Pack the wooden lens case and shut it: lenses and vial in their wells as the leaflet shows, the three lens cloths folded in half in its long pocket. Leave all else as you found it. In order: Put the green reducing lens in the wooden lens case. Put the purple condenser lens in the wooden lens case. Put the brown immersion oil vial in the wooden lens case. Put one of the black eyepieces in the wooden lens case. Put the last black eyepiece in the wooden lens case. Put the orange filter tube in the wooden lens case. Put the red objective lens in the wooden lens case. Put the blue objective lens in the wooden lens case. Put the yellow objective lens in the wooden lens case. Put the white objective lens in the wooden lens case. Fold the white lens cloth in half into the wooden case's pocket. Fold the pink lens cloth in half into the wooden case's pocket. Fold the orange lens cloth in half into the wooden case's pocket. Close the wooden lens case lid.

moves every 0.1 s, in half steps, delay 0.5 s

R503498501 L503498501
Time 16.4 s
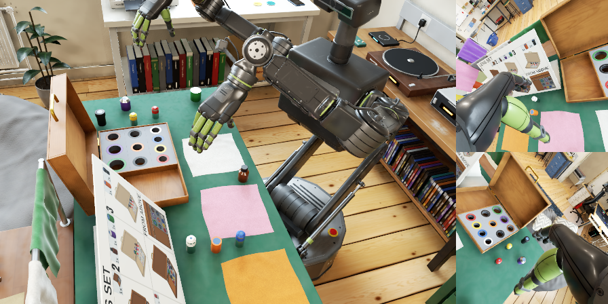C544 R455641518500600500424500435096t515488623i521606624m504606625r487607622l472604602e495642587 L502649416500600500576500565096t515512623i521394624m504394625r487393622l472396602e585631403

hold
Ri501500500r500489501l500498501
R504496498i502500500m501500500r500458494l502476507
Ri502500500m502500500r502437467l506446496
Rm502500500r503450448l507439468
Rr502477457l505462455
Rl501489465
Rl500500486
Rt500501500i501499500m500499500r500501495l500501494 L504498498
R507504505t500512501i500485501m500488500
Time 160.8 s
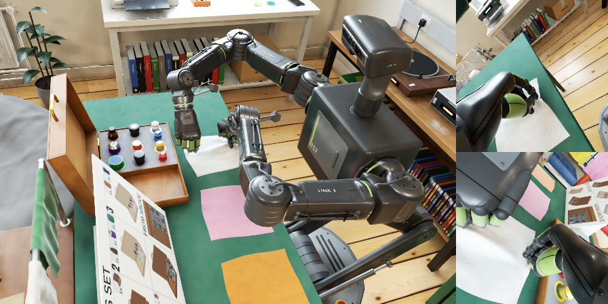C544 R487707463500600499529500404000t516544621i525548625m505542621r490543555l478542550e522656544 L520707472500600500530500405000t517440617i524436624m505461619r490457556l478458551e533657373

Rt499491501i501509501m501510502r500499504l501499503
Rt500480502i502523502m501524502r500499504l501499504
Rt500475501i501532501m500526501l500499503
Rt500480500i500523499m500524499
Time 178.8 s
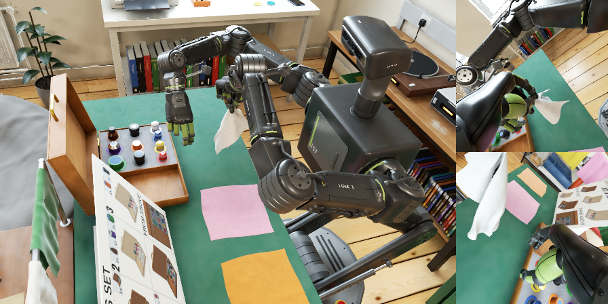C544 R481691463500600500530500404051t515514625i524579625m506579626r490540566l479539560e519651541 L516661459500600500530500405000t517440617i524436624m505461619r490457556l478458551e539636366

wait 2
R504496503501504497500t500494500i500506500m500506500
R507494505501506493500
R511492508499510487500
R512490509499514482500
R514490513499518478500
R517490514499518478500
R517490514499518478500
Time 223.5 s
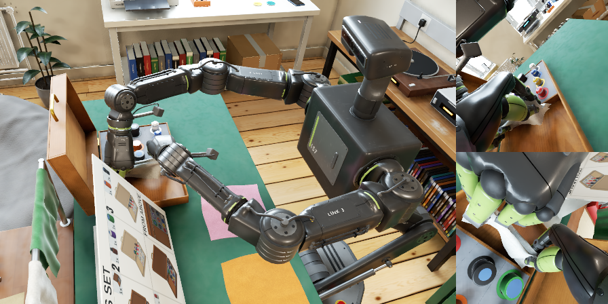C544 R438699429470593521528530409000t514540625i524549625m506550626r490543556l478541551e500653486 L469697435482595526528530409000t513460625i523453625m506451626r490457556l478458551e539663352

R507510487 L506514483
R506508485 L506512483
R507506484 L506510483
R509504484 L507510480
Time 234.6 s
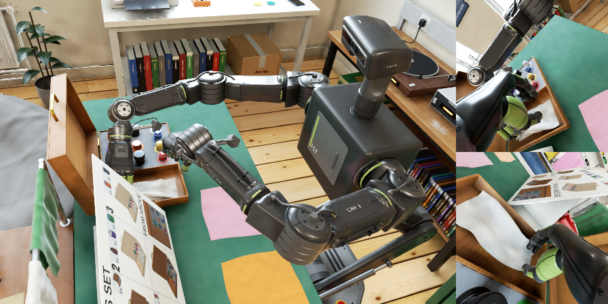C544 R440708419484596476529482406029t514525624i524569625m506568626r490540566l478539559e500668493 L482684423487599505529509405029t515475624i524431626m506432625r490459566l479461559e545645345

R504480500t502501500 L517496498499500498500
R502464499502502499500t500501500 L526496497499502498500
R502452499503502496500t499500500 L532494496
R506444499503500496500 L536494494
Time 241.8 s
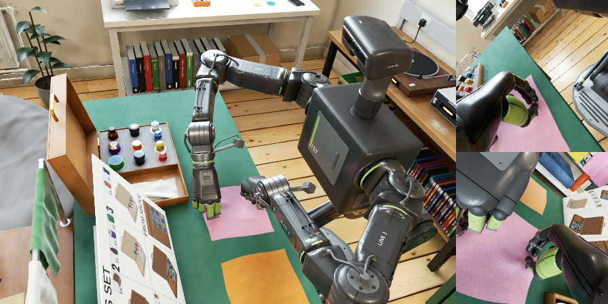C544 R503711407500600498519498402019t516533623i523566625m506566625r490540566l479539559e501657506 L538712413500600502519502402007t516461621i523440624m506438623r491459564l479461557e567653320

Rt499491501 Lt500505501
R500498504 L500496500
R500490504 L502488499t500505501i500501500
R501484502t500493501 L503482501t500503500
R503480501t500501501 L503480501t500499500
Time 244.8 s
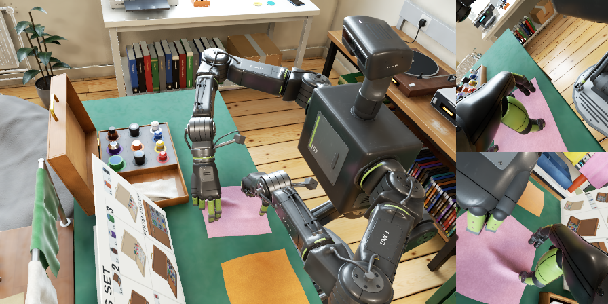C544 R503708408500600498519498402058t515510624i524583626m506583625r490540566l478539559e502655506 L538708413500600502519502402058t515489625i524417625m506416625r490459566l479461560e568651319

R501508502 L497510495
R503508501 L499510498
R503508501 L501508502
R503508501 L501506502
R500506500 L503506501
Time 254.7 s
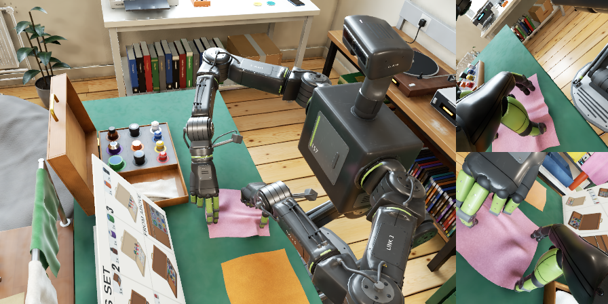C544 R502711412500600498518498402094t515493624i524601625m506603625r490540565l479539560e502657510 L538712407500600502519502402067t515496624i524413625m507415625r490459563l478461557e573653316

R512488475500510500500t500499500 L499486514500512500500l501501501
R513496474500510500500 L500492516500512500500
R512498477500510500500 L500498516500510500500
R509498484500508500500e498488485 L500498512500506500500
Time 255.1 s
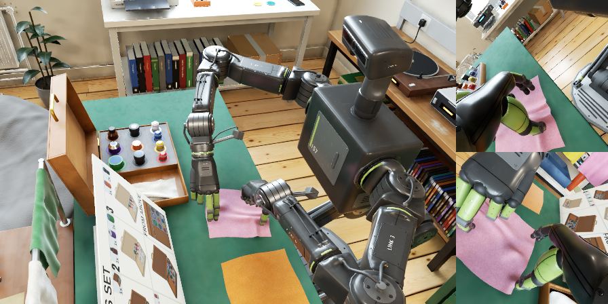C544 R503706411501600498516498401093t515493625i524601625m507602625r490540565l479539560e502654510 L538709408499600502516502401072t515497624i524410625m507410625r490459565l478460559e573653316

R506498490e499490487 L500498509500504500500
R504498495500502500500e501490497
R502496499e500498500
hold
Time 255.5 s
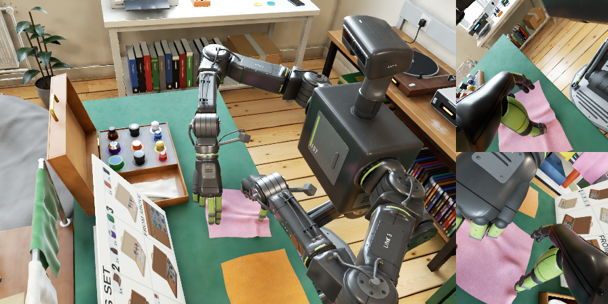C544 R505704405500600498508498400094t515492624i524601625m507601625r490540565l479539560e502652505 L537707411499600502508502400074t515498624i524409625m507409625r490459566l479461560e569652318

hold
L503500501
hold
hold
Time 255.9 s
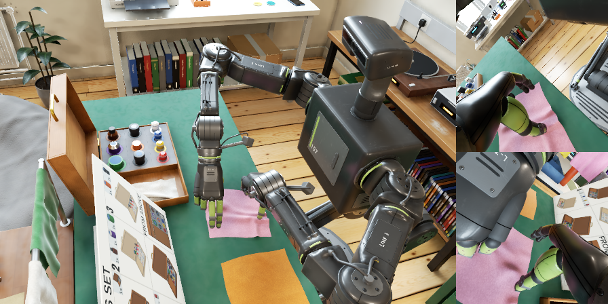C544 R505704404501600498506498400094t515492624i524601625m507601625r490540565l479539560e502650504 L537707412499600502506502400074t515498624i524409625m507409625r490459566l479461560e568652319

L501500502
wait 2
Lt501497500i497503500m497502500
L503498501t501494500i498512500m497511500
Lt501495500i500506502m497506503
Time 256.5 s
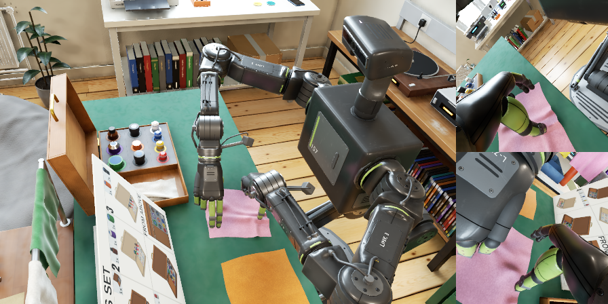C544 R505704404501600498506498400094t515492624i524601625m507601625r490540565l479539560e502650504 L537707412499600502506502400074t515498624i524409625m507409625r490459566l479461560e568653319

Li501506502m499506503
Li501506501m499506502
Li500508501m500509500
Li499508501m500510500
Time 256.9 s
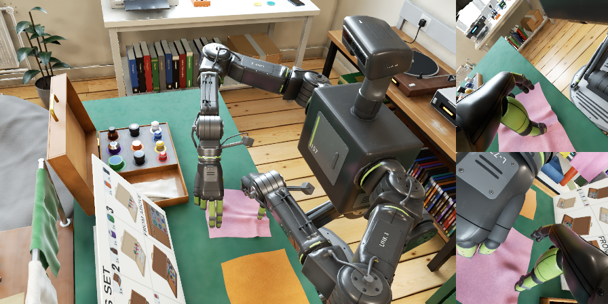C544 R505704404501600498506498400094t515492624i524601625m507601625r490540565l479539560e502650504 L537707412500600502506502400067t515495624i522413625m504412625r490459566l479461560e568653319

Li499508501m500510500
Li499510499m500510499
Li499511498m501510498
Li499511498m501510498
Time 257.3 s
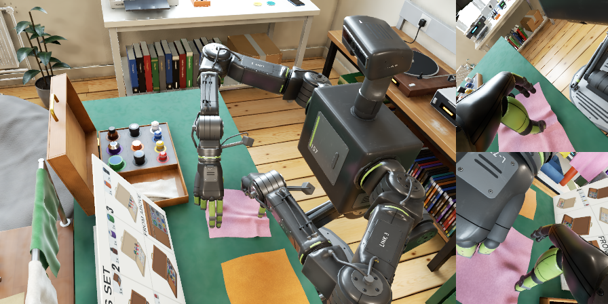C544 R505704404501600498506498400094t515492624i524601625m507601625r490540565l479539560e502650504 L537707412499600502506502400055t516492624i523422627m503421628r490459566l479461560e568653319

Li499509499m501509498
Li500506499
hold
L500498500
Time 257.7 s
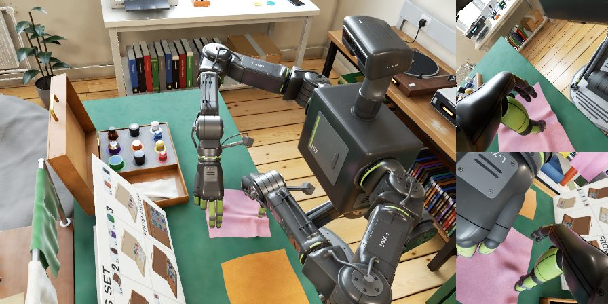C544 R505704404501600498506498400094t515492624i524601625m507601625r490540565l479539560e502650504 L537707412499600502506502400043t516492624i522434627m503434627r490459566l479461560e568653319

hold
hold
hold
L501506502501502502500
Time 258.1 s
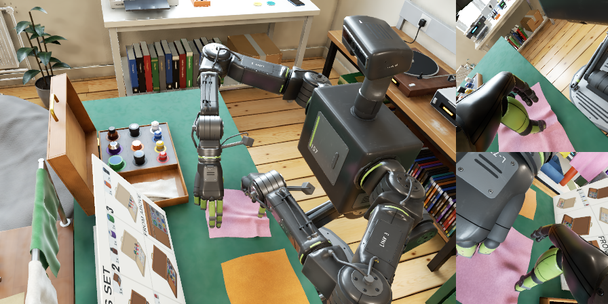C544 R505704404501600498506498400094t515492624i524601625m507601625r490540565l479539560e502650504 L537707412499600502506502400034t516492624i521443625m504443625r490459566l479461560e568653319

L502514499503502501500
L502516499503500501500e504506495
L500514500
L501512502
L501510502
L503504501
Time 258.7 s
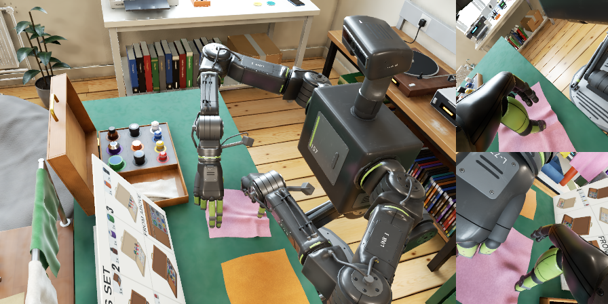C544 R505704404501600498506498400094t515492624i524601625m507601625r490540565l479539560e502650504 L537708412499600503505503400034t516492624i521443625m504443625r490459566l479461560e568654319

L503504501
hold
L503506501
hold
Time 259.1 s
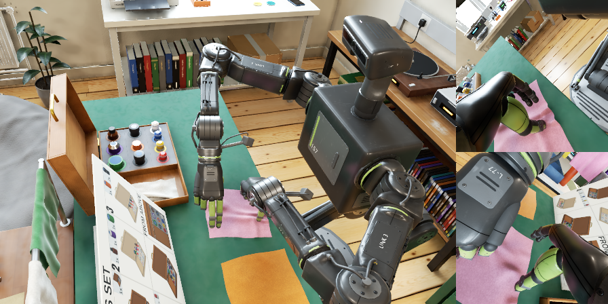C544 R505704404501600498506498400094t515492624i524601625m507601625r490540565l479539560e502650504 L537712411499600504505504400034t516492624i521443625m504443625r490459566l479461560e568655319

hold
Lt502480501
Lt502482501
Lt502480500
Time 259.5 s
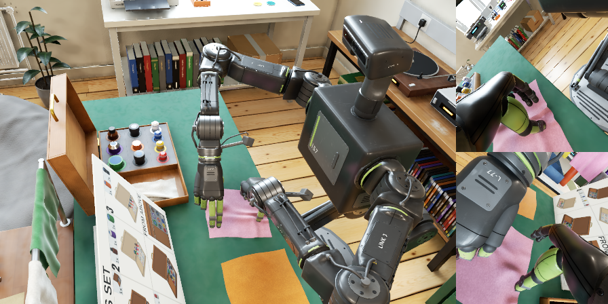C544 R505704404501600498506498400094t515492624i524601625m507601625r490540565l479539560e502650504 L537712412499600503505504400035t516493624i521443625m504443625r490459566l479461560e568655319

Lt501476498
Lt501472496
Lt500472496
Lt500472494
Lt501475492
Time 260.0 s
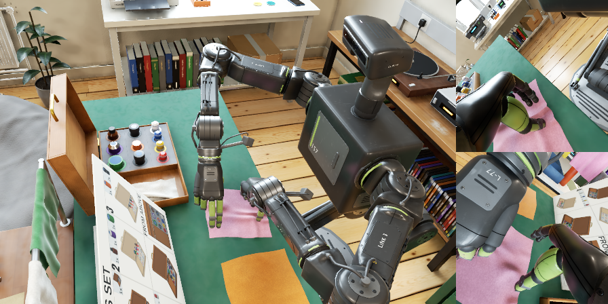C544 R505704404501600499506499400094t515492624i524601625m507601625r490540565l479539560e502650504 L537712411499600503506503400030t516488626i521443625m504443625r490459566l479461560e568654319

Lt501481494
L501502502t502500501
Lt503507503
Lt503509502
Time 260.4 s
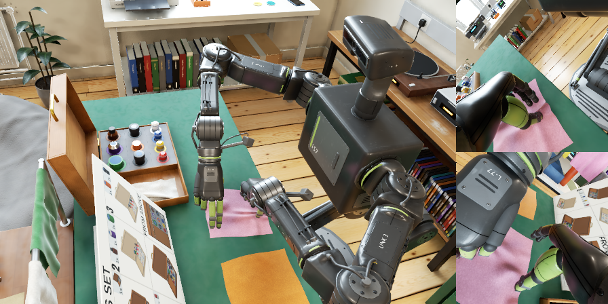C544 R505704404501600499506499400094t515492624i524601625m507601625r490540565l479539560e502650504 L537712411499600503505503400010t516468624i521443625m504443625r490459566l479461560e568655319

Lt503507502
Lt501512502
Lt500516503
Lt500520503
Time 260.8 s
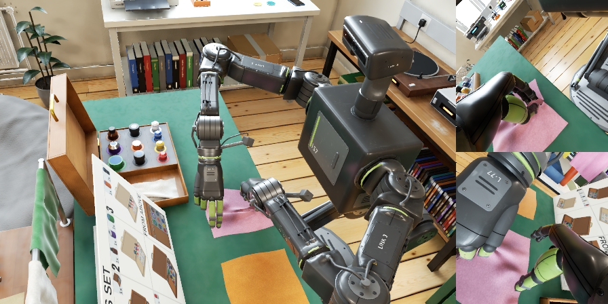C544 R505704404501600499506499400094t515492624i524601625m507601625r490540565l479539560e502650504 L537712411499600504505504400000t515458622i521444625m504443625r490459566l479461560e568655319

Lt499521503
hold
Lt499514502
Lt499509502
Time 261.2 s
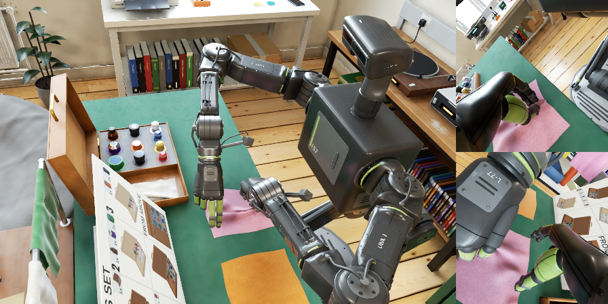C544 R505704404501600498506498400094t515492624i524601625m507601625r490540565l479539560e502650504 L537712412499600504505504400004t517462623i521444625m504443625r490459566l479461560e568655319

Lt499504502
Lt499500502
R501498502498500501500t500504500i500494500m500495500 L503506496t499498501
R501498506 L503502496t499497500
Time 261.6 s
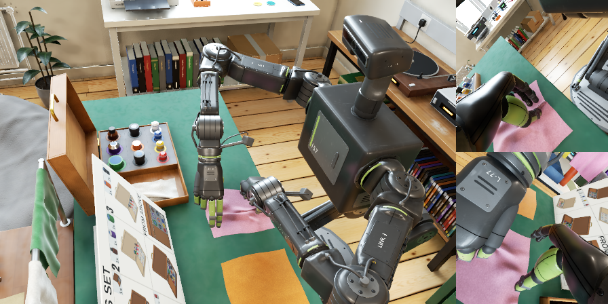C544 R505704404501600498506498400094t515492624i524601625m507601625r490540565l479539560e502650504 L537712412499600504505504400012t517470625i521443625m504443625r490459566l479461560e568655319

R501498513497498499500t500504500i500495500m500495500 L502498499t499497498
R500496521495498498500t499504500i500494500m500495500 L503488501
R498494526490496499500t499504500i500494500m500495500 L503478501t501500498
R499494530490496499500t500504500i500494500m500495500 L504476495503498501500t502502500
R501496531492496498500t500503500i500494500m500495500 L506480490508496502500
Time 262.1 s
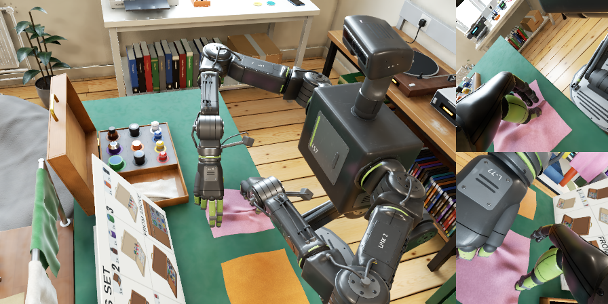C544 R505704404500600498506498400086t516496625i524596625m506598625r490540565l479539560e502650504 L537712411499600504505504400007t516466626i521443625m504443625r490459566l479461560e568655319

R503494530492494498500t500503500i500494500m500495500 L506486483513494502500t502502501
R505494529490494499500t500503500i500494500m500495500 L508492477515492503500
R508496527490496499500t500503500i500495500m500495500 L511498474515490503500
R515498526492496498500t500503500i500495500m500495500 L512500475515490503500
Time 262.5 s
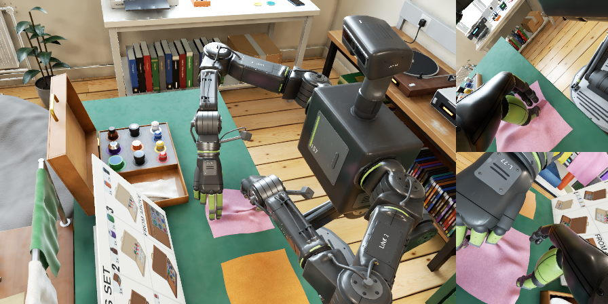C544 R505704409502600492508492401075t515501625i524589625m506592625r490540565l479539560e503653512 L537708411499600505506505400006t517465624i521443625m504443625r490459566l479461560e570654318

R522500522492494498500t500503500i500495500m500495500 L512500475518490504500
R524500519492496498500t500503500i500495500m500495500 L510500476518492504500
R526500513492496498500t500504500i500495500m500495500 L509500479513492502500
R526500511492494498500t500504500i500495500m500495500e511506524 L507500484510494501500
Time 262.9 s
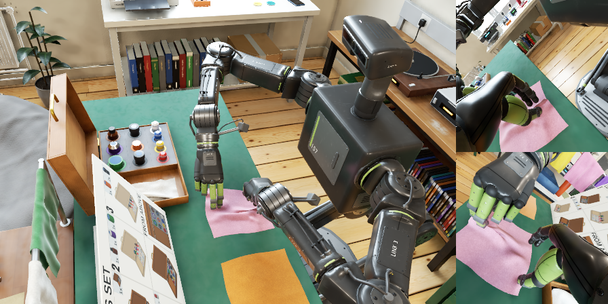C544 R506703415503599485512485402065t515504625i524582625m506586625r490540565l479539560e506657520 L539707407496599515512515402008t519467625i521443625m504443625r490459566l479461560e580658312

R528500510490494499500t500504500i500495500m500495500 L506500490507496501500e526502493
R528500510490496499500t500504500i500495500m500495500 L503500494505498502500
R528500510492496498500t500505500i500495500m500495500
R528502510492496498500t500505500i500495500m500495500
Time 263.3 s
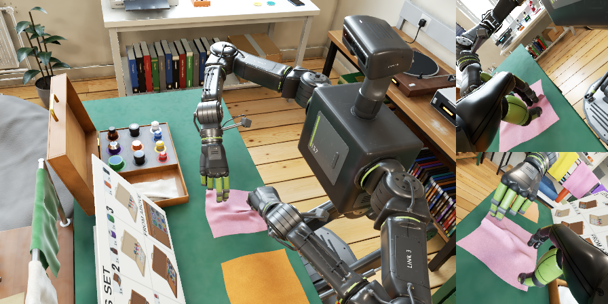C544 R510703419505598480515479403055t515508625i524576625m506579625r490540565l479539560e509660526 L540707402492596526518527405008t519467625i521443625m504443625r490459566l479461560e592662308

R530500509t500505500i500495500m500495500
R530502509497498499500t500505500i500495500m500495500
R529500507t500506500i500495500m500495500
R529500507t500506500i500495500m500495500
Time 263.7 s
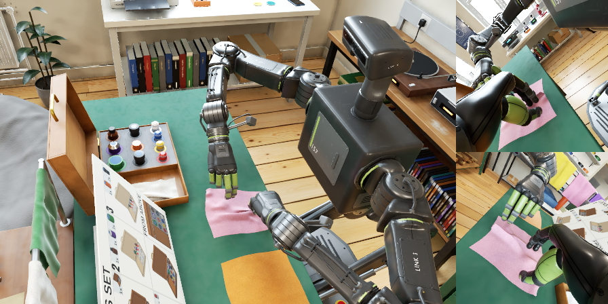C544 R516704421508596473518472406044t515513625i524569625m506573625r490540565l479539560e511662531 L541707401491595530519531407008t519467625i521443625m504443625r490459566l479461560e596663307

R529500507t500506500i500495500m500495500
R529502507t500506500i500495500m500495500
R529502507t500507500i500495500m500495500
R529500507t500507500i500495500m500495500
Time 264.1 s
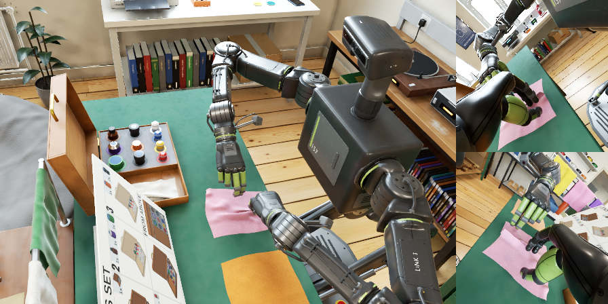C544 R523704422509595471520469407031t515519625i524563625m506567625r490540565l479539560e513663533 L541707401491595530519531407008t519467625i521443625m504443625r490459566l479461560e596663307

R529500507t500507500i500495500m500495500e503494505
R527500503t500506500i500495500m500495500e500490500
R523500496t500506500m500495500
R517500493t500506500m500495500
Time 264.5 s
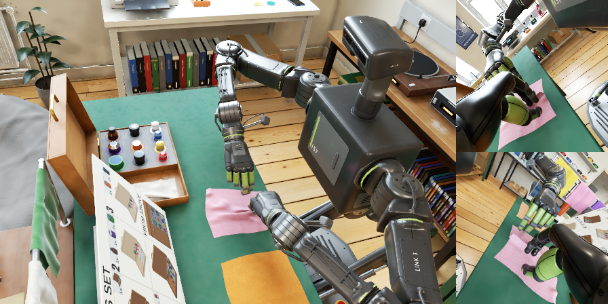C544 R528705423509595471520469407017t515526625i524557626m506560625r490540565l479539560e513662534 L541707401491595530519531407008t519467625i521443625m504443625r490459566l479461560e596663307

R510500492t500506500
R504502495t500507500 L500500500
R504508498t500506498i499498499m500497499 L500508500
R502514499t501514494i498493497m499493496r500501498l500500498 L503514501
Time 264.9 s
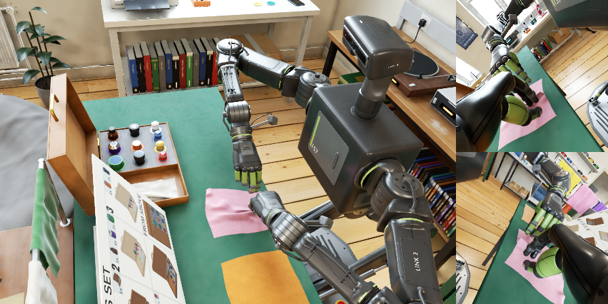C544 R534705424508595471519469407004t515534625i524551626m506554626r490540565l479539560e513661534 L541707401491595530519531407008t519467625i521443625m504443625r490459566l479461560e596663307

R500516500t502519492i497491496m499491495r500500497l500500497 L503516501
R500514500t501514494i498493497m499494496l501500497 L501514502
R501512502t501504498i499498499m500498499r500500497l501501497 L500512500
R501510502t500502500i500499500m500499500r500500497 L500510500
